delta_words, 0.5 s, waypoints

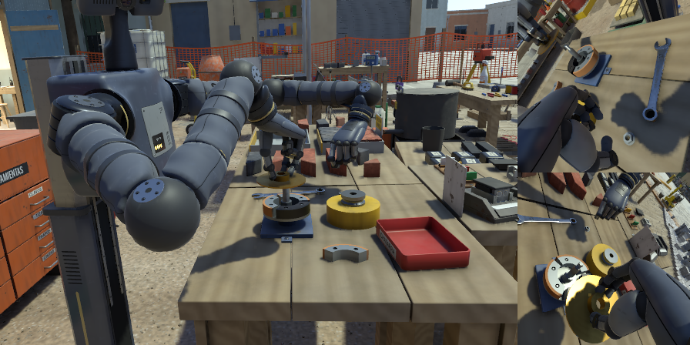R 34 247 827, 0 100 0, 76 0 66, 27, tips 15 25 124, 24 66 125, 6 67 125, -10 41 57, -22 42 52. L 218 330 1105, 0 100 0, 70 0 72, 15, tips 17 -26 106, 17 -68 107, 6 -44 74, -10 -41 66, -21 -38 59. Base. Camera 415, -1 29 96, 100 5 0

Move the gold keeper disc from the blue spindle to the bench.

R left 15 down 68 near 82 tipaway 0 close 15t503520494i498491497m499489496r500502499l500500500 L up 1 away 1 open 1t500499501i500500500m500500500r500500500l501500499 B500500500
